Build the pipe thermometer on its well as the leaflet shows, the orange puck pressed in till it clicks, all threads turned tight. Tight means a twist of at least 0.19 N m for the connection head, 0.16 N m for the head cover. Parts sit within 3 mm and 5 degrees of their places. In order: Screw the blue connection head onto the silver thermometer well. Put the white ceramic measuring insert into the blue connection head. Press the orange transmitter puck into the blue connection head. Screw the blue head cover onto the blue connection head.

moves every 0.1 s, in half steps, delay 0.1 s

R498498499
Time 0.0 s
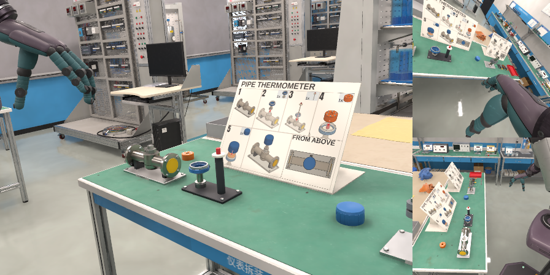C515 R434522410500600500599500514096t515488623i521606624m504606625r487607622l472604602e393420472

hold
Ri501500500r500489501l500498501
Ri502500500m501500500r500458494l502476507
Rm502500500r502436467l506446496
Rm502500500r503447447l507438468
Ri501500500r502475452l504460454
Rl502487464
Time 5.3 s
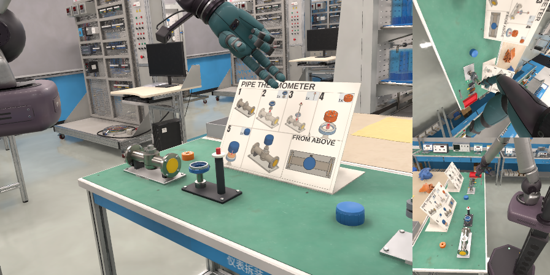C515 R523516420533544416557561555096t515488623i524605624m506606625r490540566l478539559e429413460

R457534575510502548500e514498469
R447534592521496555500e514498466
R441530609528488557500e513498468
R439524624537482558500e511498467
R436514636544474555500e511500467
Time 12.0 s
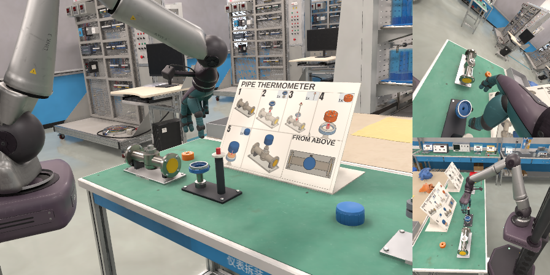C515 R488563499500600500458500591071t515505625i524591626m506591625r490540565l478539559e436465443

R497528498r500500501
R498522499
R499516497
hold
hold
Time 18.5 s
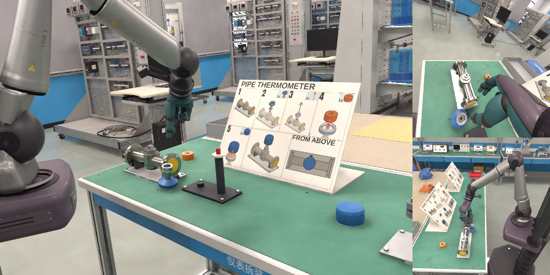C515 R470566512471596502505499600050t515515625i523579626m506579626r490540566l478539560e430463445

R503536445514574551500
R503536445519574549500
R501536444523574547500
R500540446529574545500
R497542447533574541500
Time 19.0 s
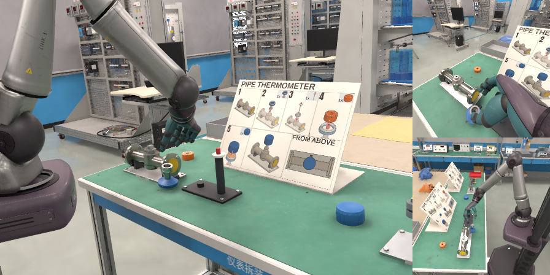C515 R470573503449579534554499584050t515515625i523579626m506579626r490540566l478539560e436465438

R496542453535570535500
R496542460533564530500
R496540472530556523500
R496536479526548518500e561546462
R496530488521536512500
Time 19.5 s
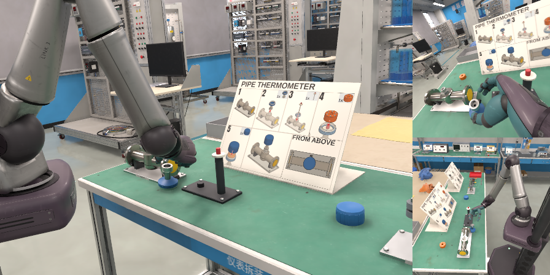C515 R470581496457555571586500552050t515515625i523579626m506579626r490540566l478539560e447473428

R496526491514524508500
R496518495
R497510498504506500500
hold
hold
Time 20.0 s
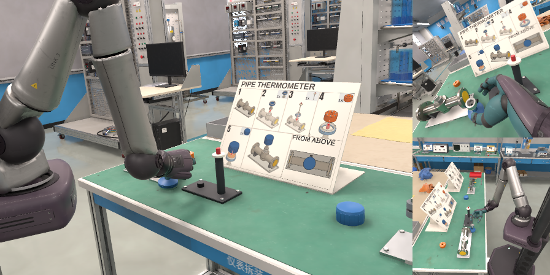C515 R469584495465547581592500539050t515515625i523579626m506579626r490540566l478539560e453478425

hold
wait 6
R494506513
R490512529
R483518539
R481522542
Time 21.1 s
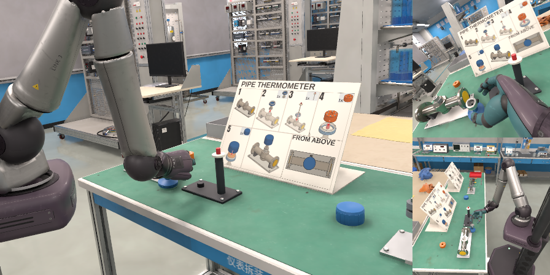C515 R469586498466547581592500539050t515515625i523579626m506579626r490540566l478539560e455480426

R484520535
R486516527
R491508515
hold
R496500502
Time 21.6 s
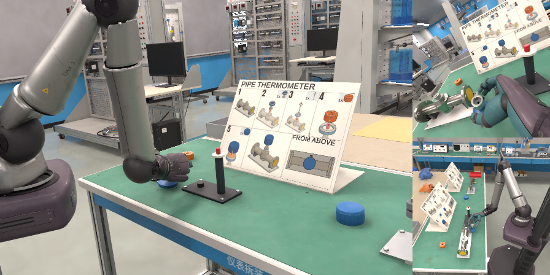C515 R466589504465547581592500539050t515515625i523579626m506579626r490540566l478539560e460483429

Rt500507500i500494500m500494500
Rt500513500i500488500m500488500
Rt500513500i500487500m500487500
Rt500513499i500487499m500487499
Rt500503499i500497499m500499499
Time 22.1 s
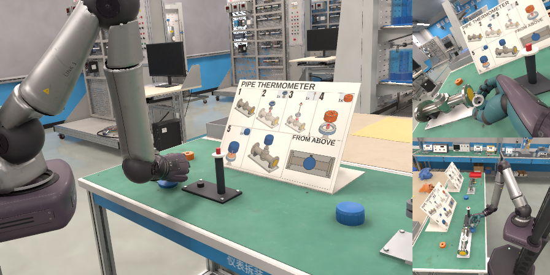C515 R466589504465547581592500539029t515525625i524568626m506569626r490540566l478539560e460483429

Rt501510497i499496498m500497498r500501498l501501498
Rt502518495i499494498m500495497r500500497
Rt502519494i499492498m500493497l501501497
Rt502519495i499490498m500491497r500500497
Ri499489497r500500497l500500498
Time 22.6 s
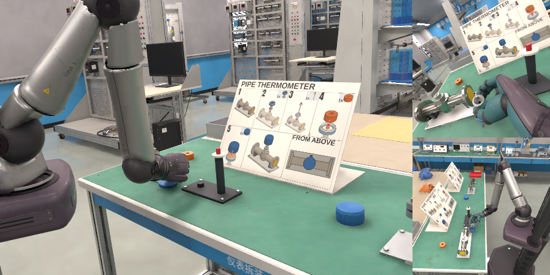C515 R466589504465547581592500539026t515527624i524568626m506568625r491540563l479540557e460483429

Rl500500498
Rr500500497l500500498
hold
Rr500500497l500501498
hold
hold
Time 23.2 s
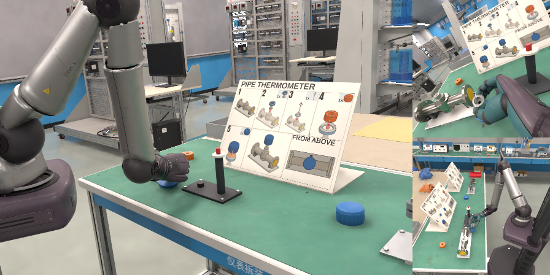C515 R466589504465547581592500539026t515527624i524567625m506568625r490540558l479541553e460483429

Rr499501498l500501498
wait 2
R498480499r500502499
R498464499500498500500
R500458500495492497500
R500464500487484494500
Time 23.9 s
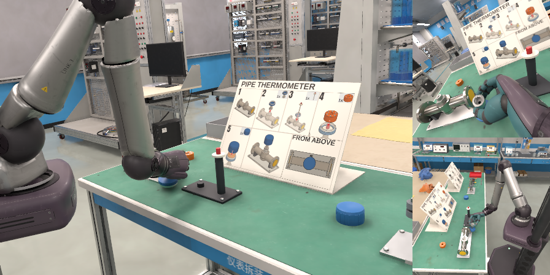C515 R466585504465547581592500540026t515527624i524567625m506568625r490542556l478542551e455479429

R502470501482476491500
R502472501477470488500
R503474499474464484500
R505476496474462482500
R505478491473462479500
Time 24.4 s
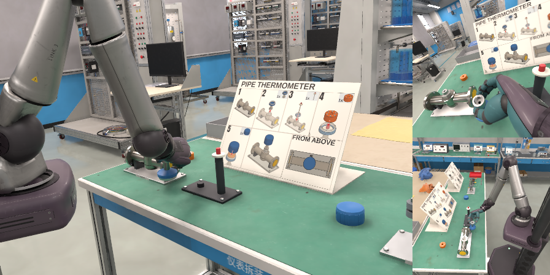C515 R466581504454562564581500558026t515527624i524567625m506568625r490542556l478542551e444470434

R505482489474462477500
R504486486475462475500
R502490485478460475500
R502494485478460475500t504519494
R500498484481460474500
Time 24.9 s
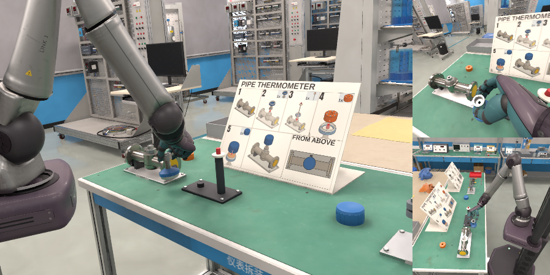C515 R467579501452578539563500578026t515527624i524567625m506568625r490542556l478542551e436465437

R500500484482460472500
R500502484483462471500
R500502484484462469500
R500504484486460468500
R499504483488460469500
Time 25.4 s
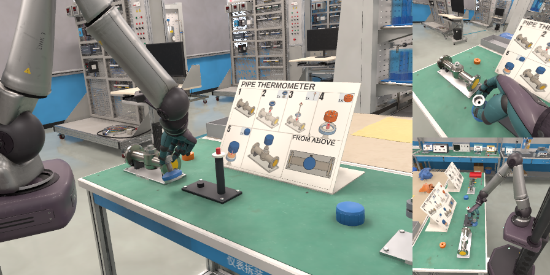C515 R468580497461591517540500592026t516527624i524567625m506567625r490542556l478542551e433464440

R499504483489460468500
R498504485491462469500
R498504485492462467500
R497504482495462466500
R497504482496460467500t501519494
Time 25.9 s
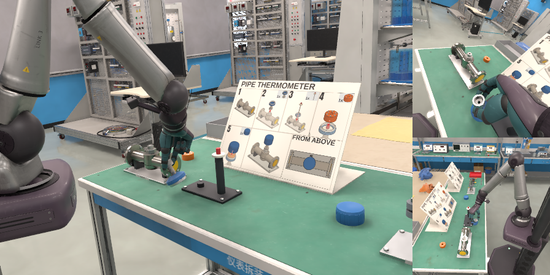C515 R468582493480598503514500599025t516527624i524567625m506567625r490542556l478542551e430462440

R498506480499460467500
R498506480499460467500
R496506479502462466500
R496506479504462467500
R496506479506462466500
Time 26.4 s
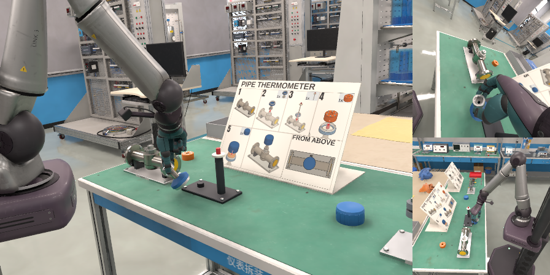C515 R469584490502600501487500599025t516527624i524567625m506567625r490542556l478542551e428462438

R497508477508460467500
R497506477508460467500
R496506476511460467500
R496508476513462468500
R498508476514462469500
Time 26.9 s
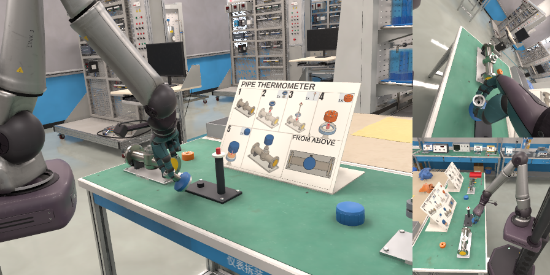C515 R469585486523597510461500592025t516527624i524567625m506567625r490542556l478542551e428462434

R498510476516462470500
R498510476517462473500e524518445
R497510477517464475500e530532404
R498510480517468480500e532546370
R500508481517470480500e530560354
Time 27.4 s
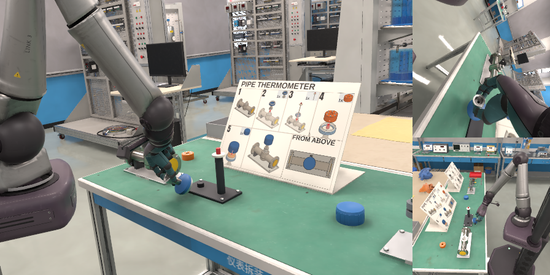C515 R470588482535589528439500579025t516527624i524567625m506567625r490542556l478542551e433466421

R501508482520468479500e526576345
R503510480522466476500e525592344
R504512482525464475500e521608346
R504514482526462476500e518618359
R503518483527462479500e515630371
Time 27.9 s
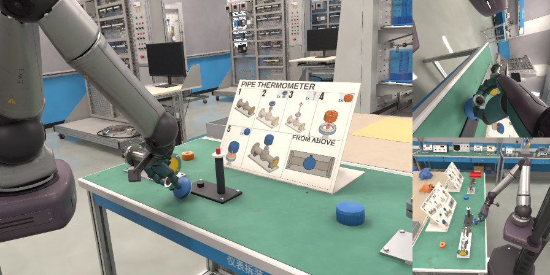C515 R470590479539578549422500562025t516527624i525567625m506567625r490542556l478542551e438484391

R502520485528462482500e512636388
R503520488527466483500e507636404
R501520491524468487500e506626424
R500522496520474491500e508612444
R500526496514480492500e508596460
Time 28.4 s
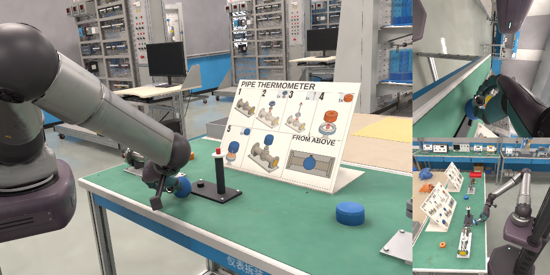C515 R471593478533563570409500542025t516527624i525567625m506567625r490542556l478542551e439509372

R498530499e508576475
R500528500e506556483
R499520502
R499512502
hold
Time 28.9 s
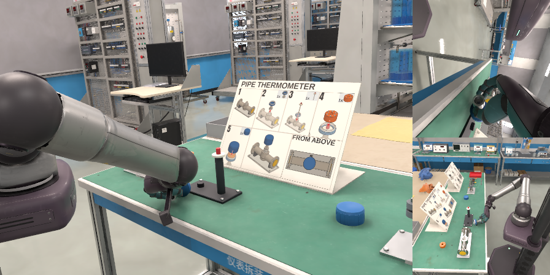C515 R471598478530560574407500538025t516527624i525567625m506566624r490542556l478542551e440520367

hold
hold
Rt502518495i497489497m500494499
hold
Re499512497
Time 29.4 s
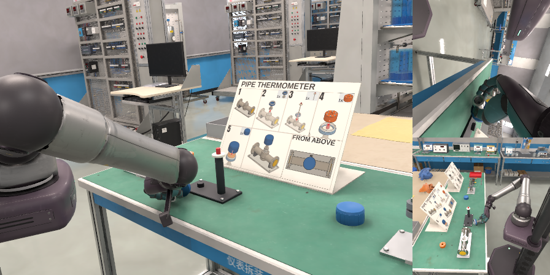C515 R471598478530560574407500538025t516527624i523568625m506567624r490542556l478542551e440520367

R499504502
R499506502e498528492
R499510502e500528493
R499510502e500532493
R499510502
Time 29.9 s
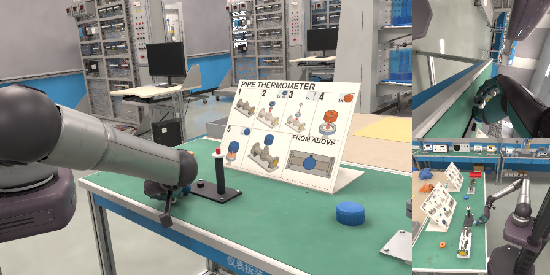C515 R471600478530560574407500538026t516527624i523568625m506567624r490542556l478542551e440525366

R499506502500500500500
hold
hold
R499500502500500500500
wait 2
Rt500519495i499489497
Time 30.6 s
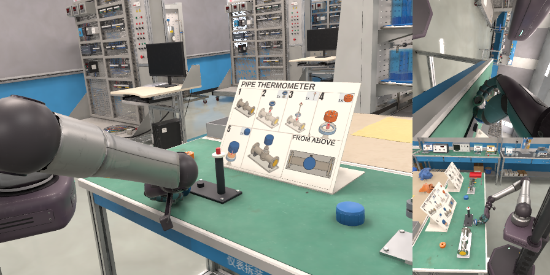C515 R471600478530559574407500538026t516527624i523568625m506567625r490542556l478542551e439527365

hold
Rt500510497i500494498m500496499
Rt501501500i500499500m500499500
Rt501498500i499502500m500502500
Rt501497500i499504500m500504500
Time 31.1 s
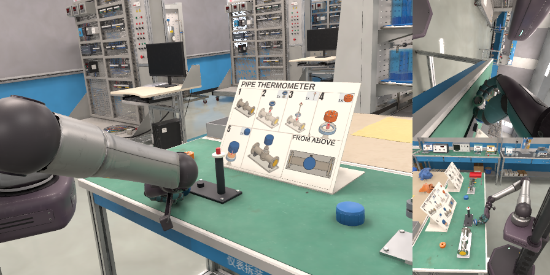C515 R471600478530559574407500538028t515525624i523568626m506567625r490542556l478542551e439527365

Rt500491500i499510500m500510500r500499502l500499501
Rt500489500i500511500m500513500r500499504
Rt500492500i501508500m500508501l501498505
R498498499t500496500i501503500r500499506l500499504
Rl500499503
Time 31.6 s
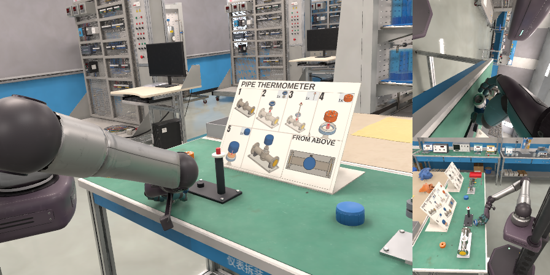C515 R471600478530560574407500538050t516514624i523580626m506580625r490541560l479540555e439527365

Rr500500504l500500502
Rr500500502
Rr500500502l501500502
R499492502
R499476502r500500502l500500502e490502494
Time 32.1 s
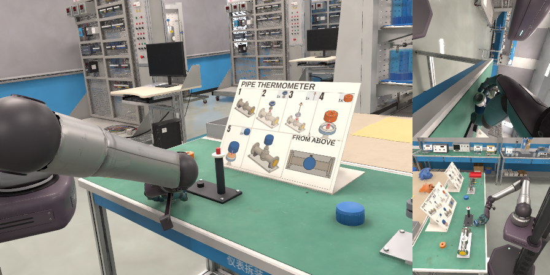C515 R471600478530560574407500538051t515514624i523580626m506579626r490541565l479539558e439527365

R499462502496500502500e486498492
R499456502488500504500e495488501
R500458504478500510500t500490500i500511500m500511500e510464515
R502462508467500512500t500486500i500514500m500514500
R502466513460500516500
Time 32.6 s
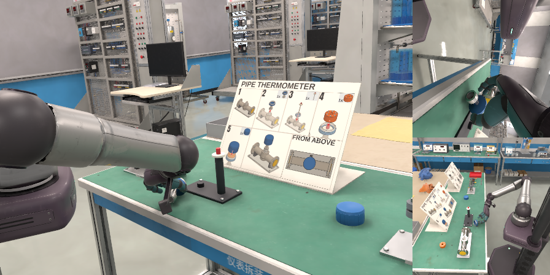C515 R471593478527568568407500538066t515507625i524588626m506588626r490541566l478540559e439522367

R504470516456500518500t500494500
R506472520454500519500
R508476526454500519500
R511480528452500518500
R509484531452500518500
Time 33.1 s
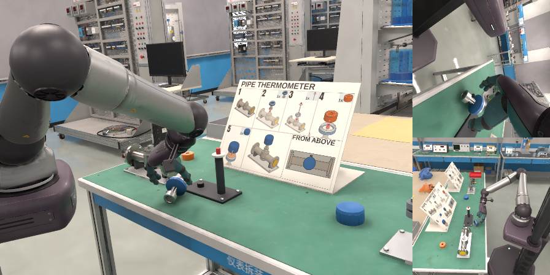C515 R472589481517588543407500538078t515500625i524593626m506593626r490541566l478540559e450503384

R511486532451500519500
R511488532451502519500
R511490532451502519500
R511490532452502518500
R511492532452500518500
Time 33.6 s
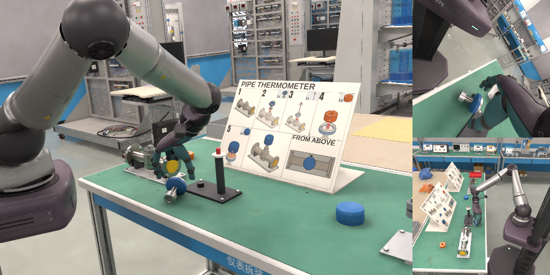C515 R474587486504599511408500538078t515500625i524593626m506593626r490541566l478540559e460494406

R511492532454500519500
R511494532453500520500
R511494532451500519500
R511496532451500519500
R511496532451500519500
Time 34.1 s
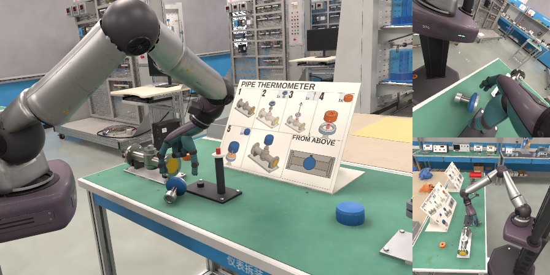C515 R476586491491597478408500538078t515500625i523593626m506593626r490541566l478540559e469496427

R512500531451500519500
R512504531452500518500
R511510528454500519500
R507514523457500516500
R506518518463500515500
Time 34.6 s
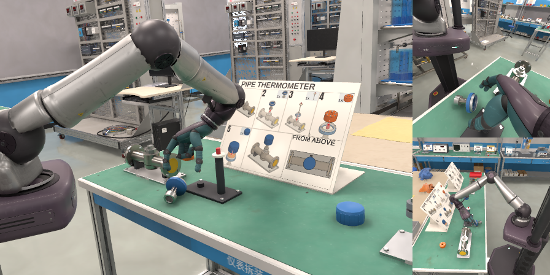C515 R478586496478583449408499539078t515500625i523593626m506593626r490541566l478540559e476506447

R503516511467500512500
R503516507475500510500
R501516503482500506500
R499514502489500503500
R498508499495500501500
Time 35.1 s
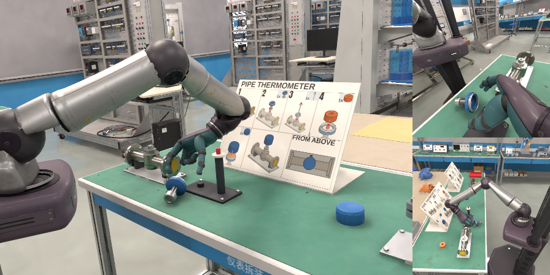C515 R478589498473572436408500539078t515500625i523593626m506593626r490541566l478540559e478514456

hold
R499500497
hold
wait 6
R491502495500494500500
R483508490500490500500
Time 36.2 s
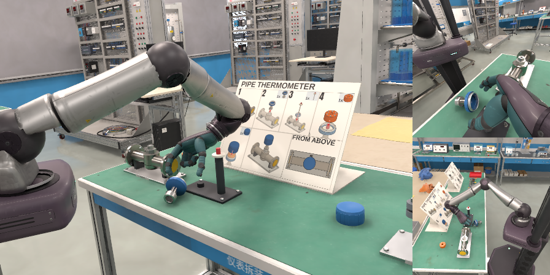C515 R478590497473571435408500539078t515500625i523593626m506593626r490541566l478540559e478514457

R474516482500486500500
R470522477500484500500
R473526472
R479526473
R487522476
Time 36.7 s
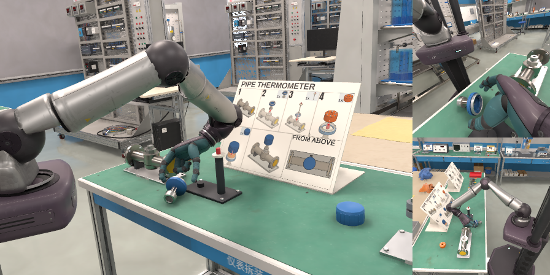C515 R474594493478571433405500531078t515500625i523593626m506593626r490541566l478540559e478513456

R491518480
hold
R495506492
hold
Rt500505500i500495500m500494500
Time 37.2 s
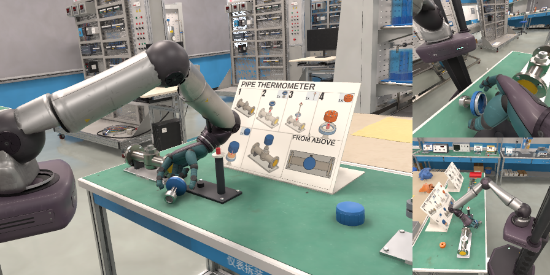C515 R473597491478571433405500530078t515500625i523593626m506593626r490541566l478540559e478514455

Rt500511500i500489500m500488500
Rt500511500i500489500
Rt500510500i500489500m500488500
Rt500510500i500491500m500495500
Rt500497500i500495500m500498500
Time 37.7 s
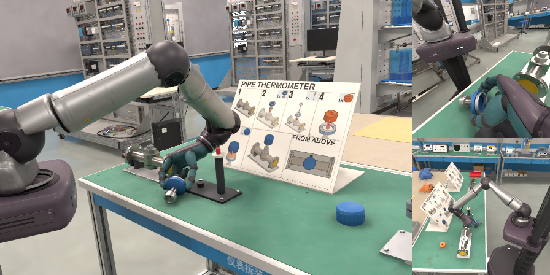C515 R473597491478571433405500530054t515511625i524580626m506580626r490541566l478540559e478514455

Rt500502500i500499500m500498499
Rt500510499i500496499m500494498r500500497l501500499
Rt501519498i499494499m500492498l501500497
Rt501520498i499492499m500491498
Rt501520497i499490499m500489498r500500497
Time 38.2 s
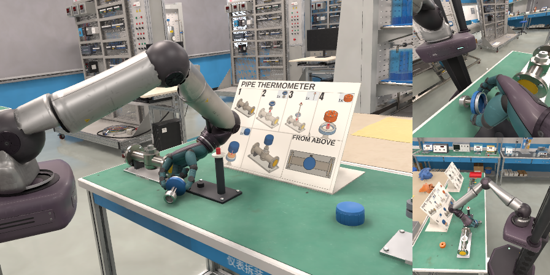C515 R473597491478571433405500530052t515512625i524579625m506579625r490541563l479540557e478514455

Rt501520497r500500497l500500498
Rl501500498
Rr500500497l501501498
Rl500501498
hold
Rr500501497l500500498
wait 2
Rr499501499l500501499
hold
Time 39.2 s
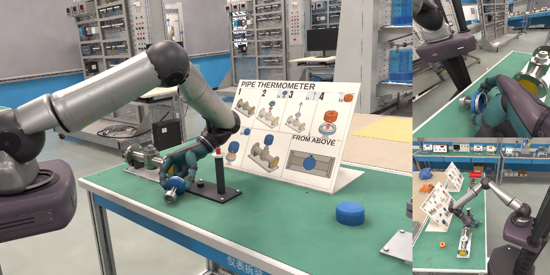C515 R473597491478571433405500530052t515512625i524579625m506579625r490542557l478541551e478514455

hold
R499480497r500501499
R499464497503500499500
R499454497509504496500
R499456497518510494500
R502458497527516491500
R505460496533520488500
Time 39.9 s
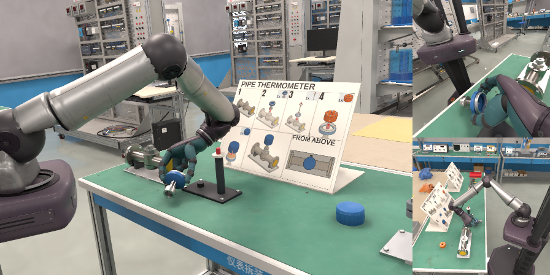C515 R473591491478575437406500533052t515512624i524579626m506579625r490543556l478541551e476507449

R508460498537522485500
R511460497539524482500
R513462501540524480500
R516464500539526479500
R517466503539526479500t503520497e465460418
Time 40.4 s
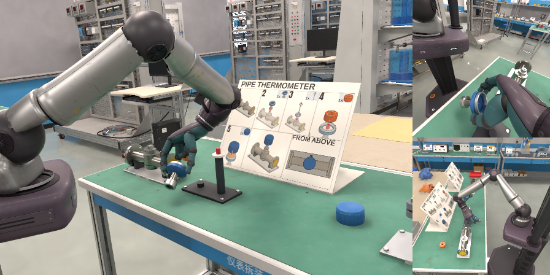C515 R475584492480590462412500547052t515512624i524579626m506579625r490543556l478541551e470496434

R517466503538526476500
R517468503539524475500
R517468503537524473500
R516468505535524472500
R516470505534526471500
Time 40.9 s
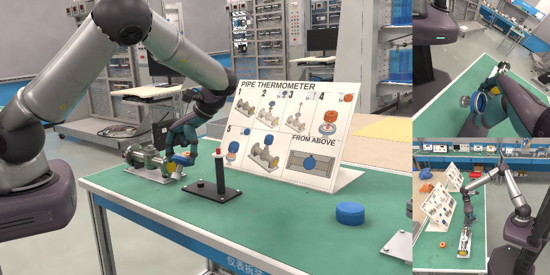C515 R479579494492599489421500562052t517512625i524579626m506579625r490543556l478541551e462488419

R515470507534526471500t500520497
R517472506533526469500
R516472508531524468500
R518476509530524467500
R518484509530524467500
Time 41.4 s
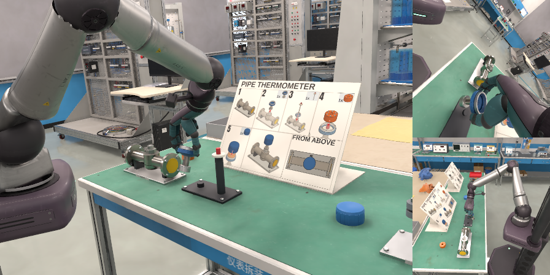C515 R483573497513598511433500575052t517512625i524579626m506579625r490543556l478541551e451483407

R520494510528524466500
R514506508525524466500
R509516505521522469500t499520497
R503524502517516475500
R500528500514512481500
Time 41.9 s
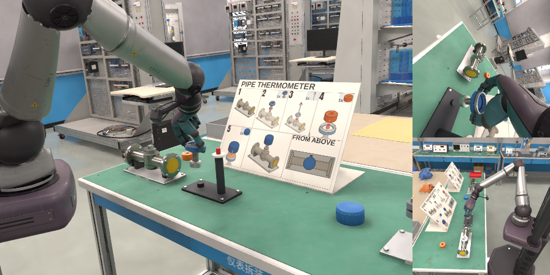C515 R488573499537590524446500584052t516512625i524579626m506579625r490543556l478541551e445483399

R497530501
R496528500504504493500
R496518500
hold
R498502499
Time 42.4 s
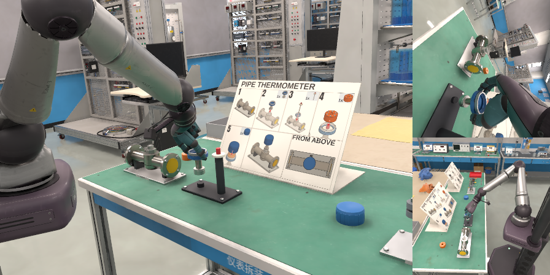C515 R488579499544586526450500586052t516512624i524579626m506579626r490543556l478541551e447486397

hold
hold
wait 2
R498510499
R498522499
R497528501
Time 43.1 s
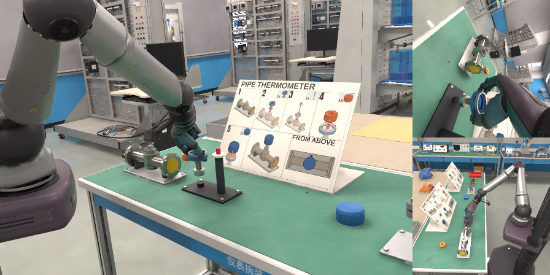C515 R488580499544586526450500587052t516512624i524579626m506579626r490543556l478541551e448487397

R497526501
hold
hold
R498500499
hold
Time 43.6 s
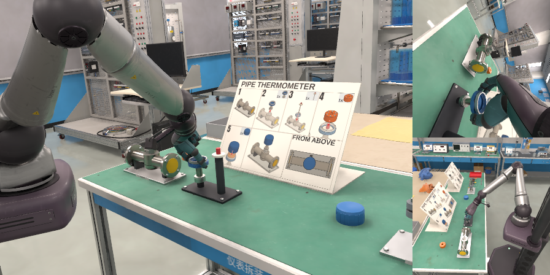C515 R488584499544586526450500586052t516512624i524579626m506579626r490543556l478541551e451489397

hold
R498500499
R498504499
R498510499
R498512499
R498512499
R498512499
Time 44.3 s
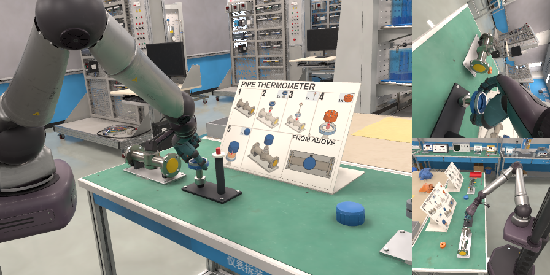C515 R488586499544586526450500587052t516512624i524579626m506579626r490543556l478541551e452491397

R498512499
R497512501t499519497
R497510501
hold
hold
